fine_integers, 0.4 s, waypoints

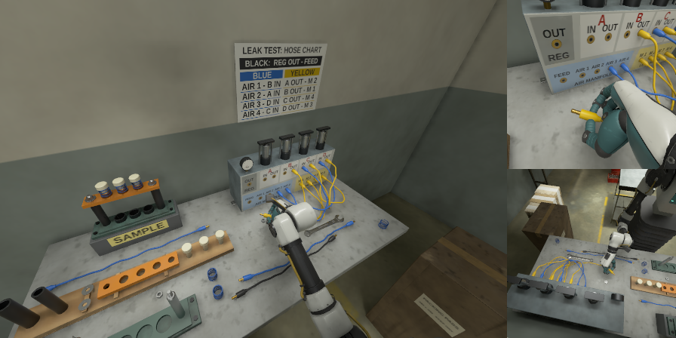R 525 -283 921, 32 41 -85, 79 -62 0, 3, tips 17 34 106, 19 58 109, 7 45 61, -10 43 55, -22 42 50. Base. Head -22 33. Camera 83 -38 1500, 77 -31 -56, -38 -93 0
52485,-28287,92085,-25334,-12337,-7110,285,1733,3387,10611,1868,5798,10868,660,4547,6141,-1021,4299,5495,-2228,4238,5014,0,0,0,-3847,5779

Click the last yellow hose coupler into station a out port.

54231,-32572,100260,-28784,-6508,-7183,0,2109,6007,8895,2378,3284,8857,663,4483,6160,-1027,4333,5459,-2187,4268,5029,-3,4,-1,-3849,5787
